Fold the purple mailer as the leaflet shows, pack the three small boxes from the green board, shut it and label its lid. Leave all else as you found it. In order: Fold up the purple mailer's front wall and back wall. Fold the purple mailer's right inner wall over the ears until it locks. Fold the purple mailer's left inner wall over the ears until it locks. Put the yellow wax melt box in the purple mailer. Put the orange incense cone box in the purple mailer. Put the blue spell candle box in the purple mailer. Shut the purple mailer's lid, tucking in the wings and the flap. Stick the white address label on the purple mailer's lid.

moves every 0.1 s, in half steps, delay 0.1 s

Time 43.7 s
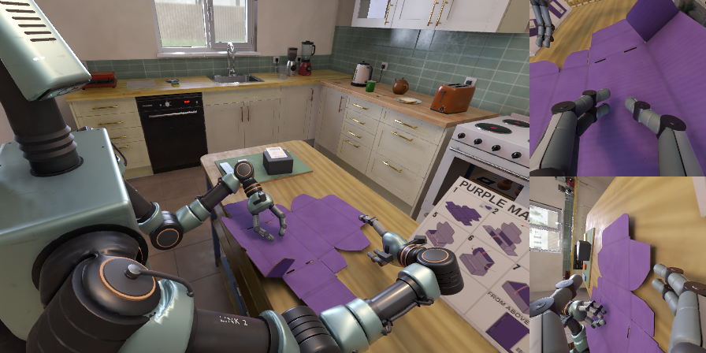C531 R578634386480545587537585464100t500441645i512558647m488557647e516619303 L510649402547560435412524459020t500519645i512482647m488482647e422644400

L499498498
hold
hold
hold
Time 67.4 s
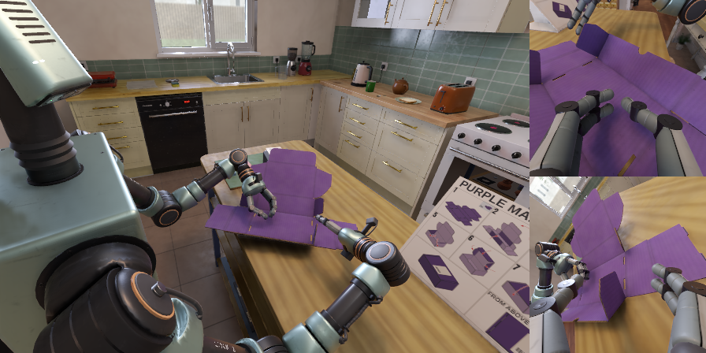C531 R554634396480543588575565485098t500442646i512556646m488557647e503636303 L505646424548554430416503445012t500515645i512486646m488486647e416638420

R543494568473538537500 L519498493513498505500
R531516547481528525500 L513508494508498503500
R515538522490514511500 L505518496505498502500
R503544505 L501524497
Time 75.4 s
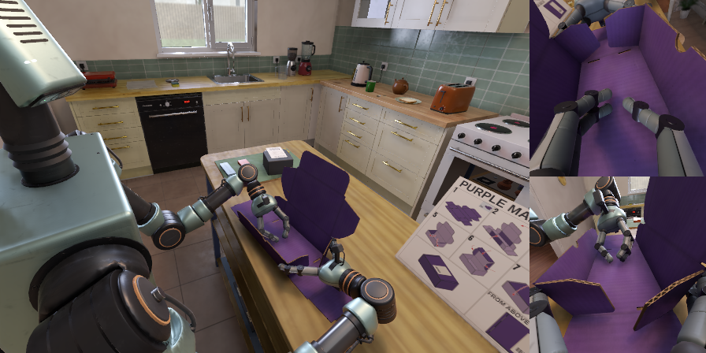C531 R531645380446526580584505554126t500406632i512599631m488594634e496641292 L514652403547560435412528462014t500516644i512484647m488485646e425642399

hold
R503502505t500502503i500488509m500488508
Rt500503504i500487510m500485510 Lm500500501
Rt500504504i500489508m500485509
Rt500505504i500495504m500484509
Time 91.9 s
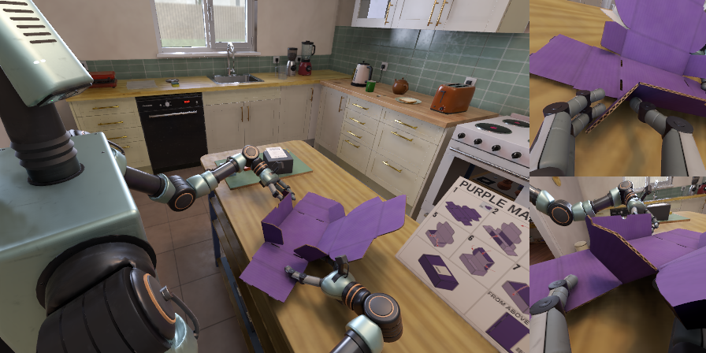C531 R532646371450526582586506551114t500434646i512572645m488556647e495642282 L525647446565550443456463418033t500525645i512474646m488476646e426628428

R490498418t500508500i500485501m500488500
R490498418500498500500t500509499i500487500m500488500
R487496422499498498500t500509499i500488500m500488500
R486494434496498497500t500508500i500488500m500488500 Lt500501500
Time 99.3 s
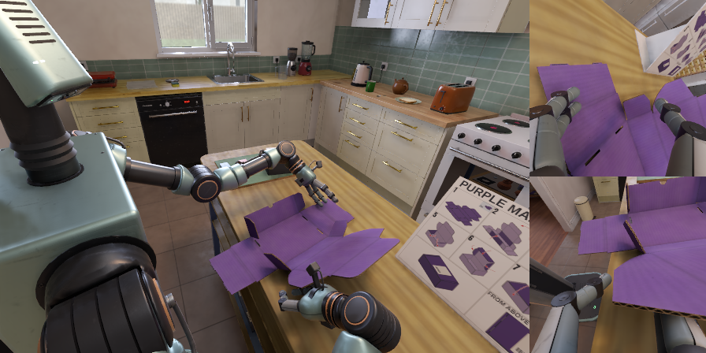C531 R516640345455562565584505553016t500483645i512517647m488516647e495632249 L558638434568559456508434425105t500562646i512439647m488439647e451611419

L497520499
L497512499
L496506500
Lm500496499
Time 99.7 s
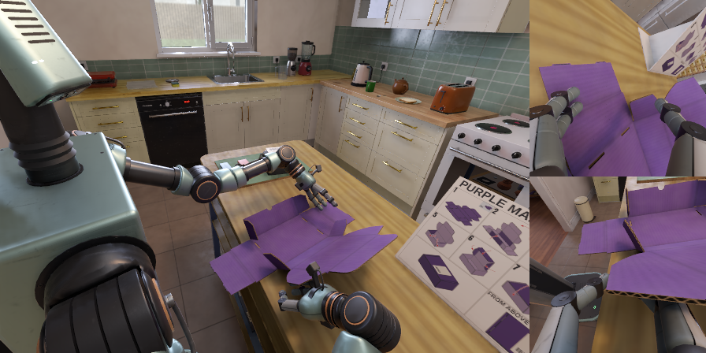C531 R516640345455562565584505553016t500483645i512517647m488516647e495632250 L559642434568559456508434425104t500562646i512439647m488442647e451611418

Lm500495499
R497502499502502499500 Lm500494499
R491516491507510501500 Lm500493499
R482530482512518503500 Lm500492499
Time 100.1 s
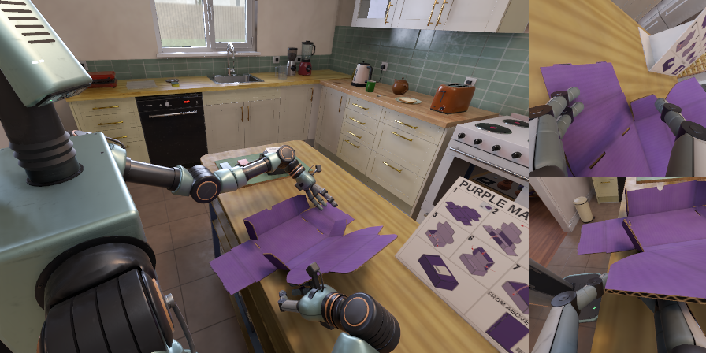C531 R516641345456561566585505552016t500483645i512517647m488516647e495632249 L559642434568559456508434425103t500562646i512439647m488443647e451611418

R475534481517522503500 Lm500491498
R473526486521524503500 Lm500491498
R471514494522528505500 Lm500491498
R467506500524530504500 Lm500491498
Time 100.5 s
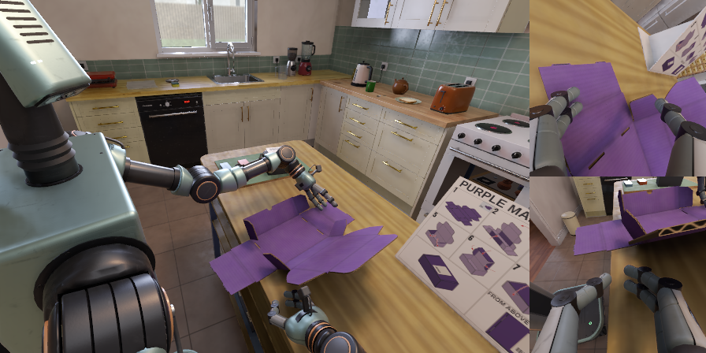C531 R511647342466550579592501538016t500483645i512517647m488516647e489620230 L559642434568559456508434425104t500562646i512439647m488441647e451611418

R461502507522528505500
R460500514520526504500 Lm500490498
R459498526514518502500
R455498537509510500500 Lm500489498
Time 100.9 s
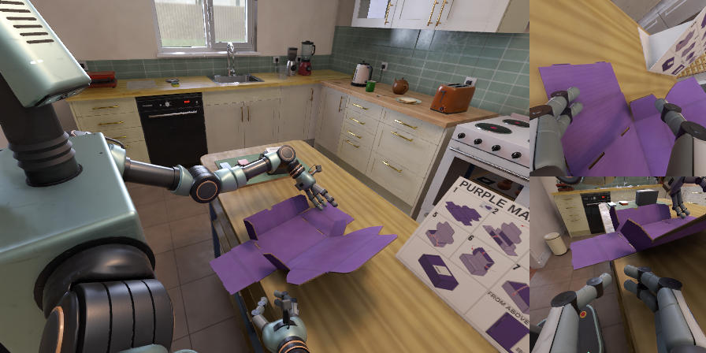C531 R504648344481537591598500520016t500483645i512517647m488516647e483610220 L559642434568559456508434425104t500562646i512439647m488441647e451611418

R458498547504504500500
R463500553 Lm500488498
R472500558
R477500560498500501500
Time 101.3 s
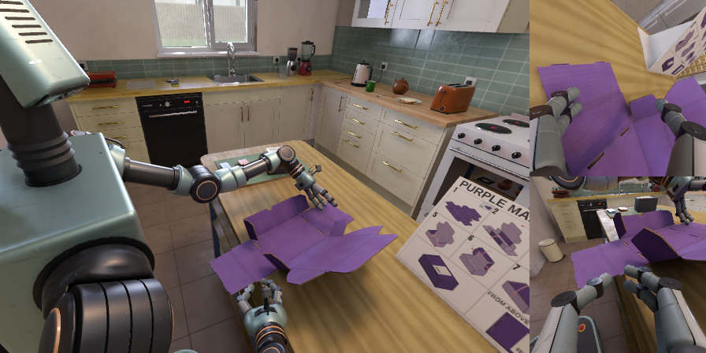C531 R496648354484534593599500517016t500483645i512517647m488516647e461631233 L559641434568559456508434425105t500562646i512439647m488440647e451611418

R484500559
R485500558 Lm500489497
R492500539 Lm500488497
R497498517
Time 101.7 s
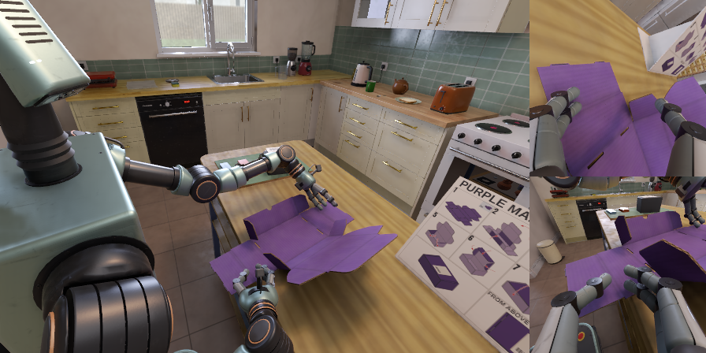C531 R492648366484534593599500517016t500483645i512517647m488516647e443646260 L559641434568559456508434425105t500562646i512439647m488440647e451611418

hold
R499498498
R500498500 Lm500488497
R510502511
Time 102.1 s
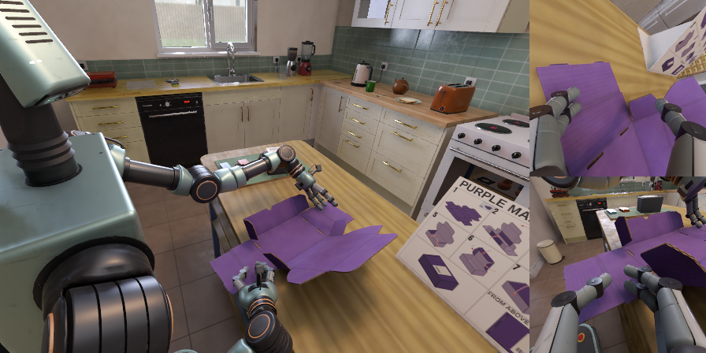C531 R492648367484534593599500517016t500483645i512517647m488516647e441647265 L559641434568559456508435425105t500562646i512439647m488439647e451611418

R521506521
R521514521
R514520511 L496506502
R517514494 L486506507
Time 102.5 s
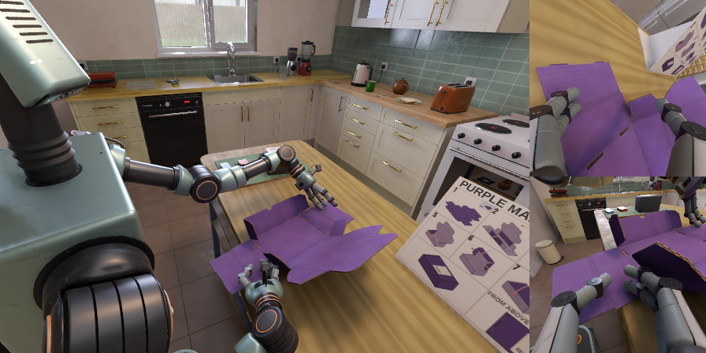C531 R496650370484534593599500517016t500483645i512517647m488516647e443648269 L559641434568559456508434425105t500562645i512439647m488439647e451611418

R531504481500498500500 L472506516
R548504471500496500500 L456508523
R563504465500494500500 L444508527
R576504464497494499500m500503501 L431508526m500491498
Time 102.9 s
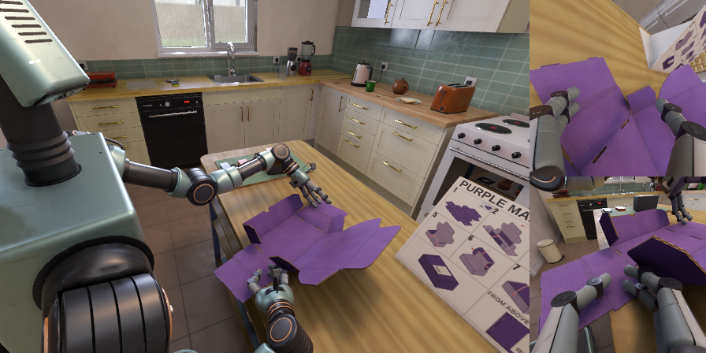C531 R503651366482533593598500519015t500483645i512517647m488513646e453648262 L552641438568559456508435425106t500562645i512439647m488437646e448615419

R586502466497494499500m500504501 L421508520
R594502473498494501500m500505501 L411508514m500492498
R599502480500492500500m500506502 L405510505m500493498
R599502490500492500500m500506502 L402510494
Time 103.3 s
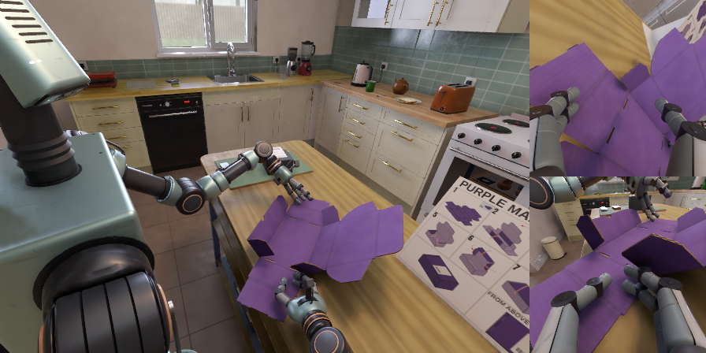C531 R521651360477534591597500524015t500483645i512517647m488513645e475642252 L537641441568559457508435424107t500562645i512439647m488436646e437625421

R597502498498492501500m500506502 L403508482m500494499
R594504506498492501500m500506502 L403508469
R589504515497492499500 L410508459m500495499
R583504520497494499500m500505502 L416508449m500496499
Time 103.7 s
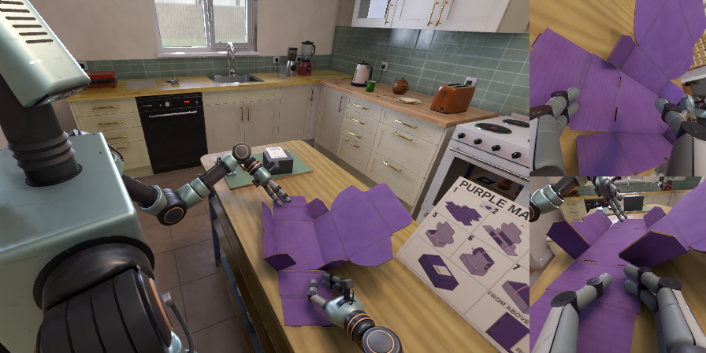C531 R541651360471533590595500531016t500483645i512517647m488516646e491640261 L517641437568559457508435424107t500562645i512439647m488436646e420636420

R575504526498494501500 L423508446
R563504530500494500500m500504502 L434508445m500497500
R551504529 L446506446
R539504526498496501500 L457506452
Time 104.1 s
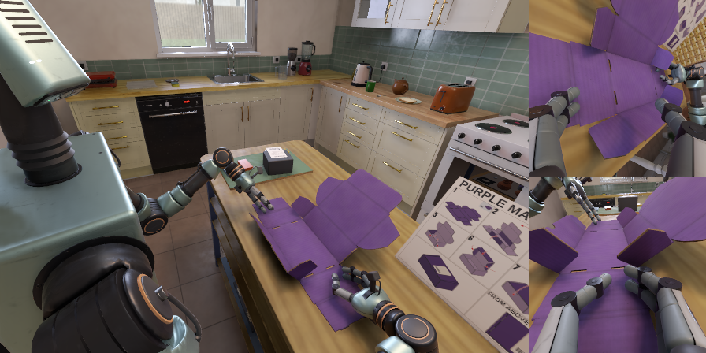C531 R556651365467533588594499535017t500483645i512517647m488518647e503637276 L503641427568559457508435424106t500562645i512439647m488438646e404643416

R528502522m500502501 L467506458
R515488513496496497500 L480506476m500495499
R504470500497496495500m500501501 L490506489
R498462487498490486500m500499499
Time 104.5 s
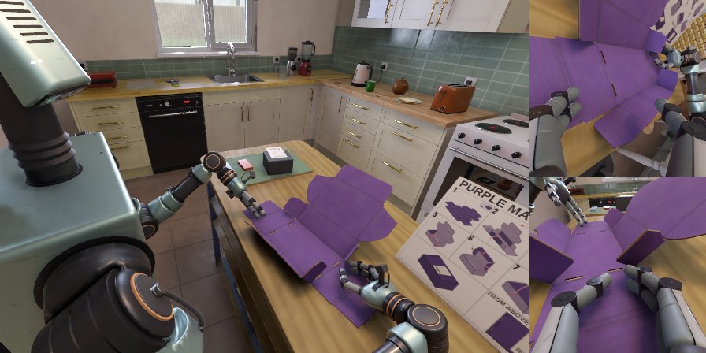C531 R561649369465535587593499538018t500483645i512517647m488519648e509633284 L498641420568559457508435424105t500562645i512439647m488440647e397646412

R493468477498482477500m500497499 L496504497
R491472471495476471500
R491472471495474471500
R491472471495474471500 Lm500493499
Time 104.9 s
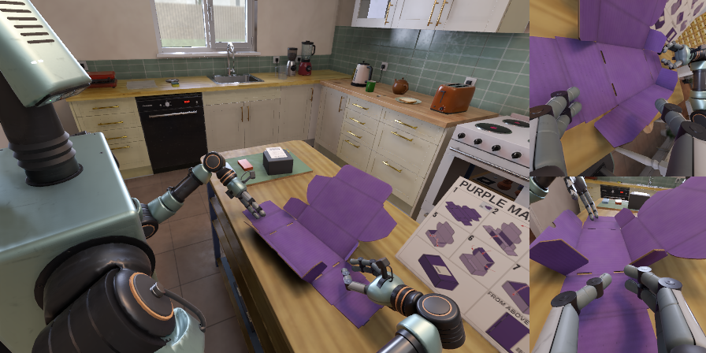C531 R560643364460543581585485550017t500483645i512517647m488517647e512631283 L497642420568559456508435425105t500562645i512439647m488440647e397646412

R489470477495476471500
R478456495492476473500
R465442519485478478500
R452440547482482482500
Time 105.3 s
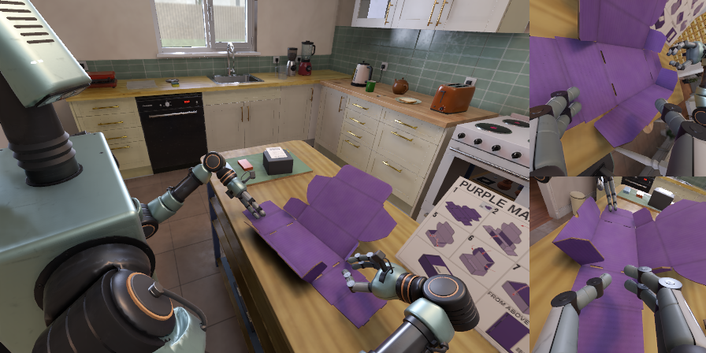C531 R556636361457555571571472565017t500483645i512517647m488517647e514628283 L497641420568559456508435425105t500562646i512439647m488440647e397646412

R442452565482486486500
R438474578487490491500 Lm500493498
R438498583493494494500 Lm500492498
R442522579496496495500
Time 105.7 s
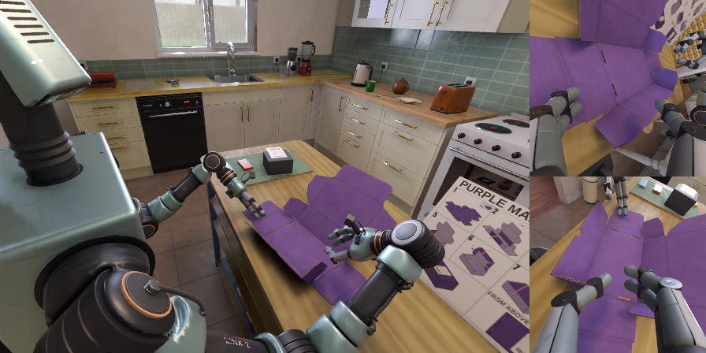C531 R545629374456566561562474574017t500483645i512517647m488517647e513628299 L497642420568559456508435425105t500562646i512439647m488440647e397646412

R446538572494496496500 Lm500491498
R455552564494498496500
R459558557495498498500
R474540534 Lm500491498
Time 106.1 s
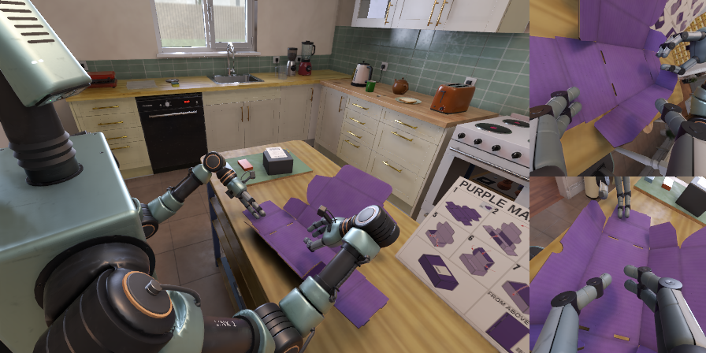C531 R534638389457570557560475576017t500483645i512517647m488517647e502632314 L497642420568559456508435425105t500562646i512439647m488440647e397646412

R490514511499500498500
Lm500490498
hold
hold
